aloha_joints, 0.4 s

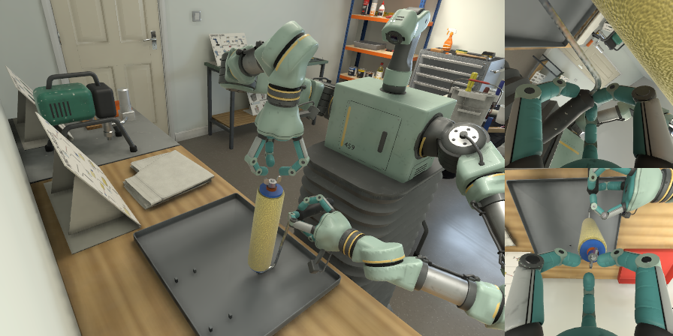R joints 108 6 -76 79 -132 143 143, 479 18 326, 2 -4 -100, 52 85 -2, 28, tips 0 -22 133, 19 11 132, -19 11 133. L joints 51 53 -70 124 -56 29 0, 373 13 170, 0 -99 -12, 97 -3 25, 21, tips 0 15 127, 22 -10 132, -15 -4 130. Torso joints 322. Base. Camera 874 413 654, -57 -65 -50, -78 63 6
[0.884, 0.924, -1.214, 2.171, -0.974, 0.512, -0.006, 0.15, 0.000, 0.015, 0.127, 0.022, -0.010, 0.132, -0.015, -0.004, 0.130, 1.890, 0.100, -1.324, 1.375, -2.308, 2.489, 2.490, 0.20, 0.000, -0.022, 0.133, 0.019, 0.011, 0.132, -0.019, 0.011, 0.133, 0.322, 0.000, 0.000, 0.000]

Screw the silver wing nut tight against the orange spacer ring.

[0.801, 0.890, -1.090, 2.191, -1.199, 0.568, 0.186, 0.05, 0.000, 0.010, 0.123, -0.001, 0.001, 0.115, 0.001, -0.005, 0.122, 1.926, 0.193, -1.332, 1.444, -2.259, 2.501, 2.378, 0.20, 0.000, -0.022, 0.133, 0.019, 0.011, 0.132, -0.020, 0.011, 0.133, 0.322, 0.000, 0.000, 0.000]
